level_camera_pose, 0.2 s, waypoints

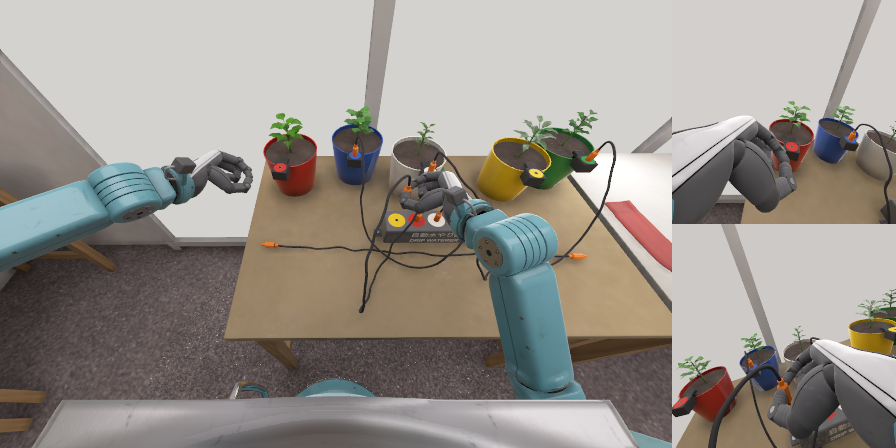R 135 371 348, -71 55 44, 52 0 85, 3, tips 18 34 106, 18 58 108, 7 45 63. L -177 385 395, 74 64 20, 26 0 -97, 0, tips 17 -39 106, 20 -51 107, 6 -44 68. Base. Head 0 54. Camera 592, 0 81 59, 100 0 0
R534593337429555544552500585003t500500500i500500500m500500500 L456596349574564520526500403000t500500500i500500500m500500500 B500500500 E500500

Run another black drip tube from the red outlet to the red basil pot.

R534593337429555544552500585000t500507497i501492496m500500499 Lt500499500i500501499m500500501 B502545500
